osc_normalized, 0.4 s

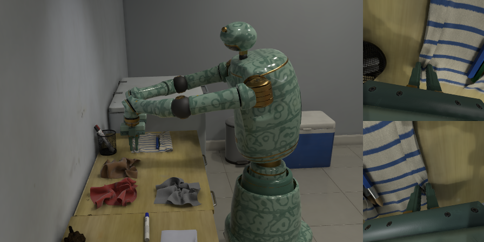R 649 -125 764, 3 0 -100, 100 -1 3, 13. L 648 33 764, 0 -1 -100, -100 0 0, 13. Base. Camera 491 1752 1482, -4 -94 -33, -100 5 -3

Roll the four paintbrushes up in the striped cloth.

[-0.001, -0.002, 0.003, -0.001, 0.002, 0.003, 0.86, 0.001, 0.002, -0.006, -0.002, 0.001, 0.000, 0.85, 0.000, 0.000, 0.000]
